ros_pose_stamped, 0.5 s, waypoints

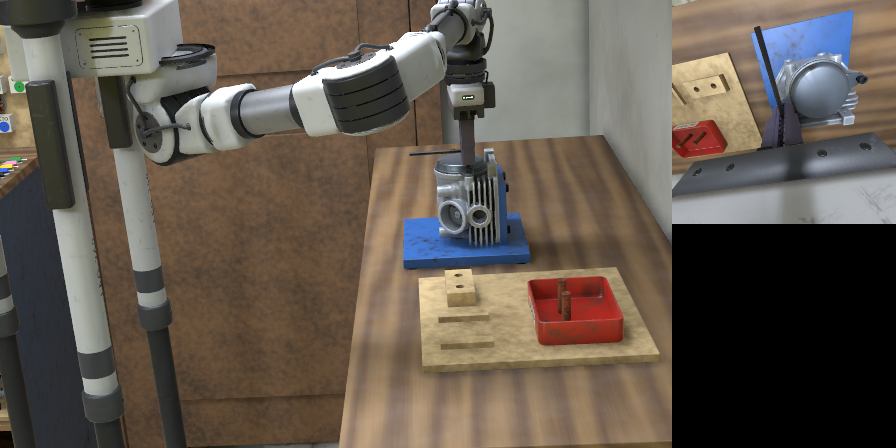R 661 138 170, 0 0 -100, -6 100 0, 4. Base. Camera 628 -1573 657, -10 94 -32, 99 8 -8
pose: {position: {x: 0.6609, y: 0.1378, z: 0.1702}, orientation: {x: -0.031, y: 1.000, z: 0.001, w: 0.001}}
gripper: {position: 0.0042}
base: {forward: 0.0000, left: 0.0000, turn_left: 0.000}

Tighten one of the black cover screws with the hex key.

pose: {position: {x: 0.6609, y: 0.1380, z: 0.1690}, orientation: {x: 0.530, y: 0.848, z: -0.001, w: -0.001}}
gripper: {position: 0.0003}
